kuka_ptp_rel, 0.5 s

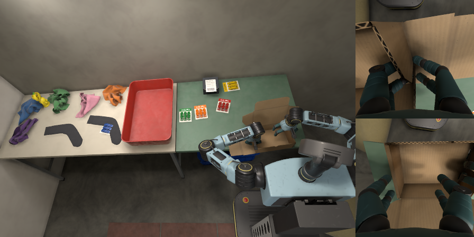R joints 70 32 -74 114 70 -99 -19, 431 -66 111, 11 1 -99, -12 99 0, 91, tips 18 -54 131, 19 53 132, -19 53 131, -19 -53 131. L joints 54 42 -75 120 55 -91 -18, 412 117 19, 12 0 -99, 2 100 0, 6, tips 20 3 128, 19 -19 129, -19 -11 126, -19 11 125. Torso joints 668. Base. Camera -194 391 1390, 50 14 -85, 2 -99 -15

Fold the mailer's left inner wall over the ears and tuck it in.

R: PTP_REL {A1 -0.04, A2 -2.86, A3 -0.09, A4 -3.35, A5 1.48, A6 -0.81, A7 -0.02}
R: GRIP(92.5)
L: PTP_REL {A1 -0.17, A2 -2.09, A3 1.73, A4 -3.13, A5 4.30, A6 -2.14, A7 3.41}
L: GRIP(69.1)
L: SET_thumb({thumb_x -1.6, thumb_y 30.7, thumb_z 2.3})
L: SET_index({index_x 0.0, index_y -16.7, index_z 2.1})
L: SET_middle({middle_x 0.0, middle_y -18.0, middle_z 3.4})
L: SET_ring({ring_x 0.0, ring_y 17.2, ring_z 4.4})
